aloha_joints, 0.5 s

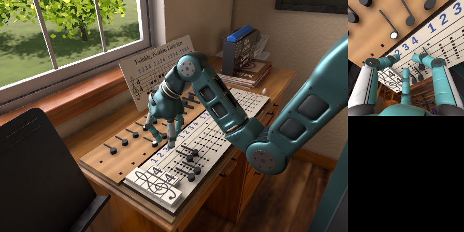R joints 45 14 120 15 -96 164, 379 -260 84, 1 0 -100, -92 38 -1, 33, tips 0 -25 153, 21 12 152, -21 12 152. Torso joints 635. Base. Camera 432 315 528, -11 -84 -53, -99 15 -3
[0.789, 0.243, 2.102, 0.258, -1.673, 2.864, 0.22, 0.000, -0.025, 0.153, 0.021, 0.012, 0.152, -0.021, 0.012, 0.152, 0.635, 0.000, 0.000, 0.000]

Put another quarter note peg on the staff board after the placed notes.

[0.639, 0.516, 1.637, 0.160, -1.464, 2.937, 0.23, 0.000, -0.025, 0.153, 0.021, 0.012, 0.152, -0.021, 0.012, 0.152, 0.635, 0.000, 0.000, 0.000]
